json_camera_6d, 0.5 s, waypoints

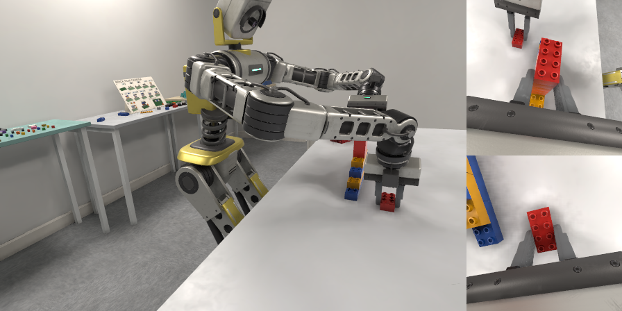R 387 112 709, 20 84 51, 87 9 -49, 31. L 394 -78 865, -34 84 -42, -86 -10 49, 31. Base. Camera 373, -7 -95 -31
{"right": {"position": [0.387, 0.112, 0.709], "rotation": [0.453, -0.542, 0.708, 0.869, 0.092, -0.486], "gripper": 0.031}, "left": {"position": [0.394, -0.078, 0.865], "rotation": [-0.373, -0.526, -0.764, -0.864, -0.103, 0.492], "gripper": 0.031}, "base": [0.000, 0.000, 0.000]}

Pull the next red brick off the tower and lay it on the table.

{"right": {"position": [0.387, 0.111, 0.709], "rotation": [0.454, -0.540, 0.709, 0.869, 0.093, -0.486], "gripper": 0.054}, "left": {"position": [0.395, -0.077, 0.865], "rotation": [-0.372, -0.526, -0.765, -0.864, -0.104, 0.492], "gripper": 0.054}, "base": [0.000, 0.000, 0.000]}
